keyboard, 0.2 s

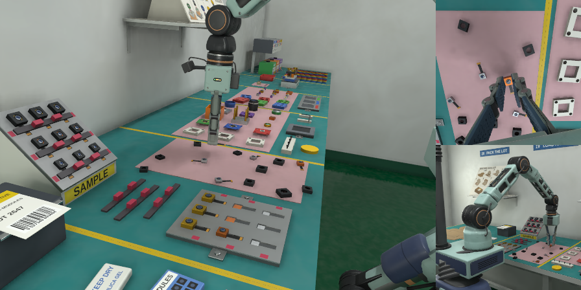R 9 277 824, -1 100 0, 5 0 100, 16. Base. Camera 330, 3 34 94, 100 -8 0

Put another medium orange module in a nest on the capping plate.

> d5 r1 s45 e2 x6
